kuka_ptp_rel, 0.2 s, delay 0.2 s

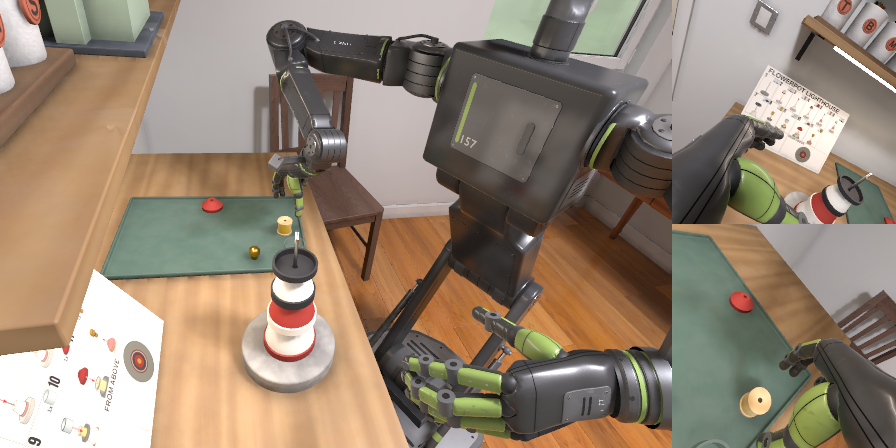R joints 89 62 -120 133 -119 105 -9, 294 -342 102, 0 -1 -100, -9 -100 1, 75, tips 15 2 124, 24 92 126, 6 92 125, -10 40 66, -21 39 60. L joints 67 79 -76 112 139 -22 17, 475 199 307, -1 -93 -38, -100 1 0, 96, tips 15 12 123, 21 -106 124, 4 -106 125, -13 -107 122, -28 -104 102. Torso joints 470. Base. Camera 756 286 625, -57 -57 -59, -76 64 12

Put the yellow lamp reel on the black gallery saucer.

R: PTP_REL {A1 -0.18, A2 -0.02, A3 -0.04, A4 -0.17, A5 -0.07, A6 -0.09, A7 0.09}
R: GRIP(68.9)
R: SET_thumb({thumb_x 0.6, thumb_y 5.4, thumb_z 0.0})
R: SET_index({index_x 0.0, index_y -4.3, index_z 0.1})
R: SET_middle({middle_x 0.0, middle_y -5.2, middle_z 0.0})
